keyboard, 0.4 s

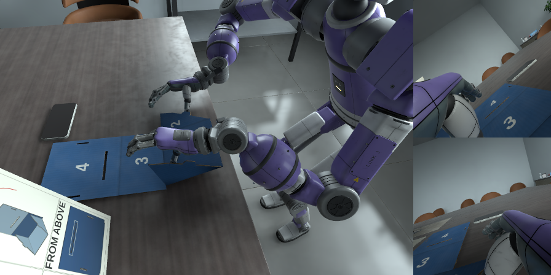R -111 569 641, -34 52 -78, -93 -28 22, 96, tips 15 -12 123, 21 106 124, 4 106 125, -12 107 122. L -129 541 430, -58 81 -3, 81 58 -7, 96, tips 15 12 123, 21 -106 124, 4 -106 125, -13 -107 122. Base. Camera 600, 1 74 68, 100 -2 0

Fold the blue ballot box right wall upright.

R> a1 s2 L> d1 f9
